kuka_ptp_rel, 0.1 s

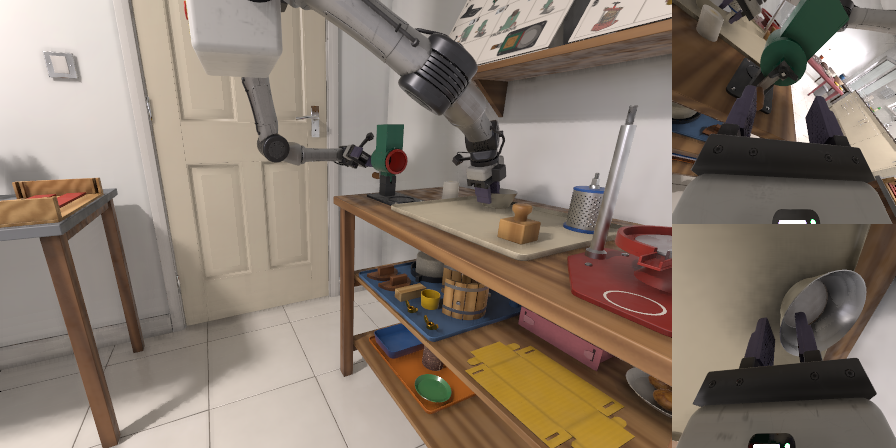R joints 50 24 -71 62 48 -55 -64, 643 -180 781, 36 9 -93, 90 25 37, 28. L joints 6 13 10 80 102 -97 -61, 437 220 864, 8 -100 1, -86 -7 51, 62. Torso joints 406. Base. Camera -23 -861 953, 29 91 -29, 95 -30 0

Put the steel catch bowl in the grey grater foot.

R: GRIP(0.4)
